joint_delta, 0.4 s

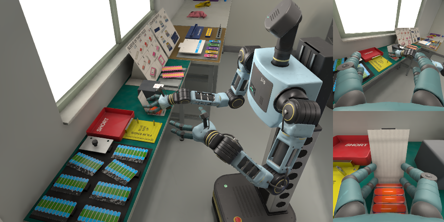R joints 2 7 -7 108 -27 -50 125, 597 -286 837, 88 -29 -38, -32 -95 0, 50, tips 19 -32 131, 19 34 131, -19 34 131, -19 -32 131. L joints 12 14 17 127 -93 85 -122, 451 146 1060, 42 -90 -12, -90 -43 7, 112, tips 19 66 131, 19 -66 131, -19 -66 131, -19 66 131. Torso joints 631. Base. Camera 592 891 1675, -6 -80 -60, -99 11 -3

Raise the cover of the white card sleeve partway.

R612503517467648286393485t500511498i500485497m500484497r500516497 L500500500500500500501500 B500500500
